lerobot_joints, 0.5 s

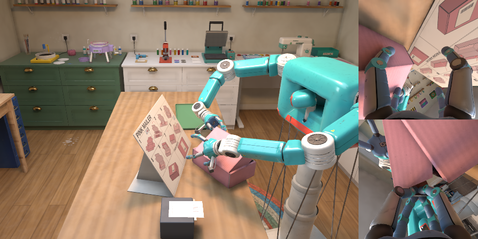R joints 68 51 -96 78 11 61 -43, 451 -109 127, -19 97 -12, -97 -21 -14, 3, tips 0 -9 122, 8 0 122, 0 8 123, -7 0 122. L joints 69 33 -76 71 117 -22 -125, 596 -10 106, 33 -80 -50, 88 45 -14, 119, tips 0 66 123, 66 0 123, 0 -66 123, -66 0 123. Torso joints 500. Base. Camera 965 1015 773, -24 -87 -43, -97 26 1
{"right_j1.pos": 68.2, "right_j2.pos": 51.3, "right_j3.pos": -96.3, "right_j4.pos": 78.3, "right_j5.pos": 10.6, "right_j6.pos": 60.8, "right_j7.pos": -43.3, "right_grip.pos": 2, "right_thumb_x.pos": 0.0, "right_thumb_y.pos": -8.9, "right_thumb_z.pos": 121.8, "right_index_x.pos": 8.5, "right_index_y.pos": 0.0, "right_index_z.pos": 122.1, "right_middle_x.pos": 0.0, "right_middle_y.pos": 7.5, "right_middle_z.pos": 122.7, "right_ring_x.pos": -6.8, "right_ring_y.pos": 0.0, "right_ring_z.pos": 121.8, "left_j1.pos": 68.6, "left_j2.pos": 32.6, "left_j3.pos": -75.8, "left_j4.pos": 71.0, "left_j5.pos": 116.6, "left_j6.pos": -22.2, "left_j7.pos": -125.5, "left_grip.pos": 94, "left_thumb_x.pos": 0.0, "left_thumb_y.pos": 65.7, "left_thumb_z.pos": 123.4, "left_index_x.pos": 65.9, "left_index_y.pos": 0.0, "left_index_z.pos": 123.1, "left_middle_x.pos": 0.0, "left_middle_y.pos": -66.2, "left_middle_z.pos": 122.9, "left_ring_x.pos": -66.2, "left_ring_y.pos": 0.0, "left_ring_z.pos": 123.1, "t1.pos": 500.0, "forward.pos": 0.0, "left.pos": 0.0, "turn_left.pos": 0.0}

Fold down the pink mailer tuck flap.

{"right_j1.pos": 76.3, "right_j2.pos": 52.7, "right_j3.pos": -104.1, "right_j4.pos": 81.2, "right_j5.pos": 11.8, "right_j6.pos": 61.3, "right_j7.pos": -18.4, "right_grip.pos": 0, "right_thumb_x.pos": 0.0, "right_thumb_y.pos": 20.4, "right_thumb_z.pos": 95.7, "right_index_x.pos": -31.5, "right_index_y.pos": 2.0, "right_index_z.pos": 77.2, "right_middle_x.pos": 0.0, "right_middle_y.pos": -31.6, "right_middle_z.pos": 76.0, "right_ring_x.pos": 31.2, "right_ring_y.pos": 2.0, "right_ring_z.pos": 78.8, "left_j1.pos": 68.8, "left_j2.pos": 32.6, "left_j3.pos": -76.1, "left_j4.pos": 71.2, "left_j5.pos": 116.4, "left_j6.pos": -22.0, "left_j7.pos": -125.0, "left_grip.pos": 97, "left_thumb_x.pos": 0.0, "left_thumb_y.pos": 65.8, "left_thumb_z.pos": 123.4, "left_index_x.pos": 66.1, "left_index_y.pos": 0.0, "left_index_z.pos": 123.1, "left_middle_x.pos": 0.0, "left_middle_y.pos": -69.3, "left_middle_z.pos": 122.1, "left_ring_x.pos": -66.4, "left_ring_y.pos": 0.0, "left_ring_z.pos": 123.0, "t1.pos": 500.0, "forward.pos": -0.1, "left.pos": 0.0, "turn_left.pos": 0.0}
